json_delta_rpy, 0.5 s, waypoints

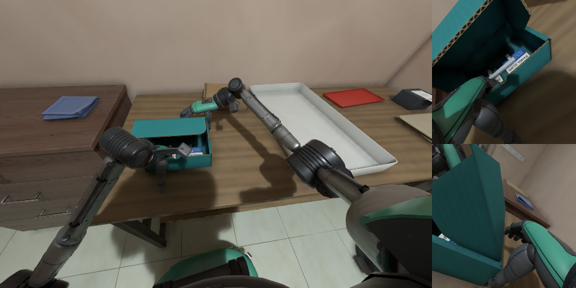R 594 -61 871, -4 31 -95, 22 93 30, 90, tips 14 -6 124, 21 99 125, 4 99 125, -13 100 121, -27 96 106. L 412 63 855, -18 4 -98, -96 19 18, 96, tips 15 12 123, 21 -106 124, 4 -106 125, -13 -107 122, -28 -105 102. Base. Head -14 40. Camera 146 -21 1271, 64 -19 -75, -24 -97 4

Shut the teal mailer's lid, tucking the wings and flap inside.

{"right": {"position": {"x": -2.5, "y": 0.0, "z": -0.9}, "rotation": {"roll": 0.1, "pitch": 0.0, "yaw": -0.2}, "thumb": {"thumb_x": 0.6, "thumb_y": 0.5, "thumb_z": 0.2}, "index": {"index_x": 0.1, "index_y": 0.2, "index_z": 0.0}, "middle": {"middle_x": 0.0, "middle_y": 0.2, "middle_z": 0.0}, "ring": {"ring_x": 0.0, "ring_y": -0.2, "ring_z": 0.2}, "little": {"little_x": -0.3, "little_y": 2.3, "little_z": -1.2}}, "left": {"position": {"x": 16.1, "y": -2.7, "z": -7.4}, "rotation": {"roll": -1.0, "pitch": -4.4, "yaw": -1.3}, "thumb": {"thumb_x": 0.1, "thumb_y": 0.1, "thumb_z": 0.5}, "index": {"index_x": 0.0, "index_y": 0.5, "index_z": 0.0}, "middle": {"middle_x": 0.0, "middle_y": -0.1, "middle_z": 0.0}, "ring": {"ring_x": 0.1, "ring_y": 0.2, "ring_z": 0.0}, "little": {"little_x": 0.3, "little_y": 0.7, "little_z": 0.1}}, "base": {"forward": 0.1, "left": -0.1, "turn_left": 0.0}, "head": {"pan": -0.2, "tilt": -0.1}}
